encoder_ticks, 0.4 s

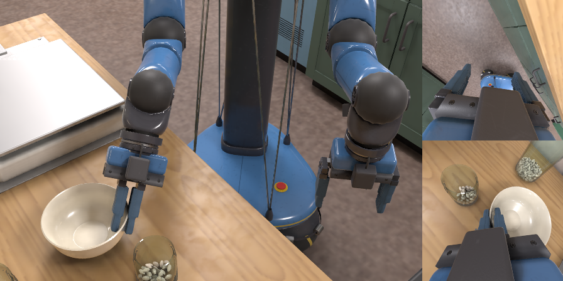R joints -8 38 74 -13 -68 -10, 794 -160 910, 71 -11 -70, 17 -93 32, 12. L joints 0 49 65 0 -114 0, 683 215 902, 0 0 -100, 0 -100 0, 94. Torso joints 580. Camera 1276 44 1557, -73 -9 -67, -13 99 1
1954,2482,2887,1898,1273,1939,12,2048,2602,2788,2048,755,2048,94,580

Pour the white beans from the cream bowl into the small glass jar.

1952,2478,2882,1893,1282,1942,0,2048,2601,2789,2048,754,2048,94,580
